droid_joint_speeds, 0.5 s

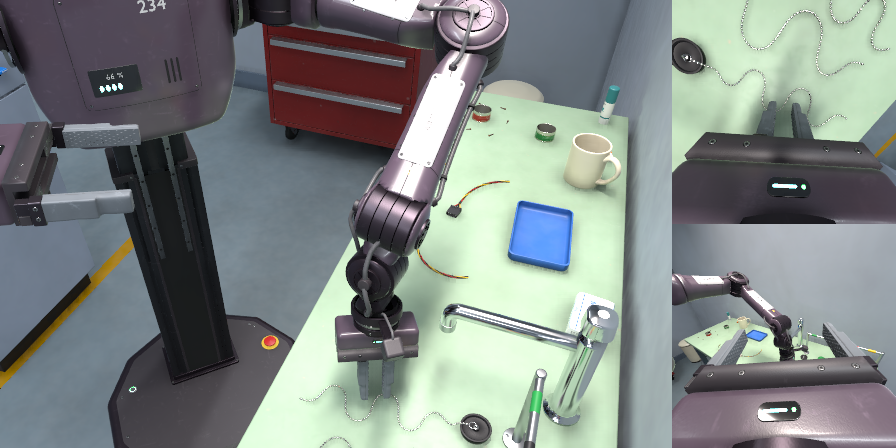R joints 19 64 -8 133 -35 25 -105, 415 -55 447, 21 97 -7, 98 -21 4, 110. L joints 85 45 -116 97 -50 -14 -59, 502 196 34, 21 -8 -97, -32 -95 0, 22. Torso joints 777. Camera 936 -55 784, -69 30 -66, 40 92 0

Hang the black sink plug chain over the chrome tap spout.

[0.00, 0.00, 0.00, 0.00, 0.00, 0.00, 0.00, 0.00, -0.05, -0.05, -0.01, -0.08, 0.04, 0.00, -0.02, 0.80, 0.000]
